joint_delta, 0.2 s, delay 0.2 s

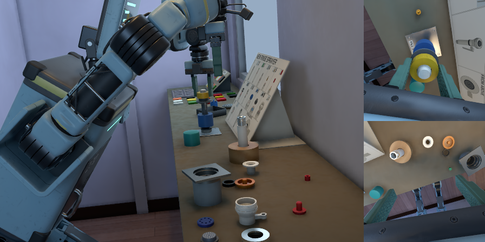R joints 164 14 -91 70 -56 109 -118, 495 -60 284, 0 0 -100, 0 -100 0, 110. L joints 22 127 26 111 127 -86 101, 431 364 152, 0 0 -100, 93 -36 0, 47. Torso joints 280. Base. Camera 506 -1189 412, -10 97 -22, 99 8 -10

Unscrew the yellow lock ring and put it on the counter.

R500500500501500500501500 L548568408501559556916494 B500500500
